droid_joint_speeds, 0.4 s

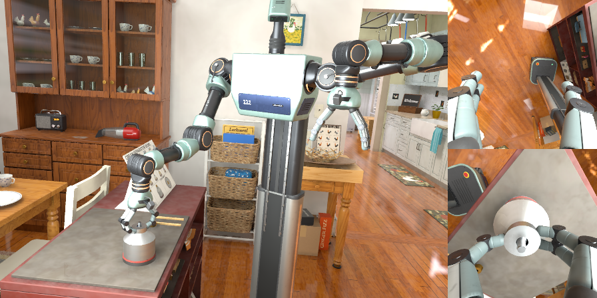R joints 29 -4 57 -4 -85 13, 570 -203 117, 1 -2 -100, 98 -19 2, 42, tips 0 -32 130, 12 27 131, -12 28 131. L joints 6 105 130 -74 85 -52, 358 375 500, 0 0 -100, 0 -100 0, 126, tips 0 75 145, 12 -74 147, -12 -74 147. Torso joints 938. Base. Camera 1339 659 667, -81 -55 -21, -57 82 5

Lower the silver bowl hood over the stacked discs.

[0.01, 0.00, -0.01, 0.00, 0.00, 0.00, 0.63, 0.000, -0.042, 0.026, 0.000, 0.033, 0.009, 0.000, 0.037, 0.011, 0.00, 0.00, 0.00, 0.00, 0.00, 0.00, 0.00, 0.000, 0.000, 0.000, 0.000, 0.000, 0.000, 0.000, 0.000, 0.000, 0.000, 0.000, 0.000, 0.000]
